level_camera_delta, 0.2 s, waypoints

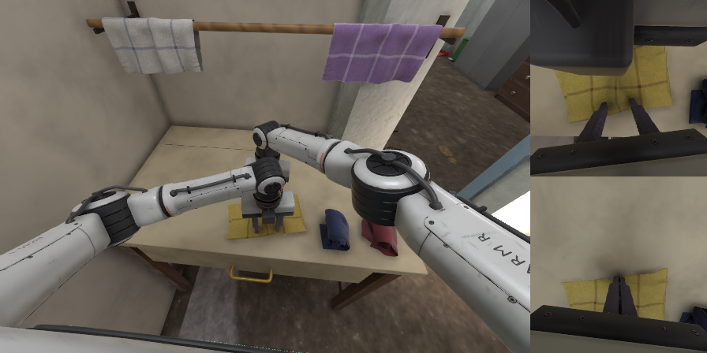R 5 565 388, -1 100 -8, 99 0 -11, 2. L 6 565 286, 0 100 5, 100 0 6, 52. Base. Head 6 49. Camera 1359, 0 75 66, 100 0 0

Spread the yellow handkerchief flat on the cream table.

R501504499500499500498 L500503499500500500490 B500500500
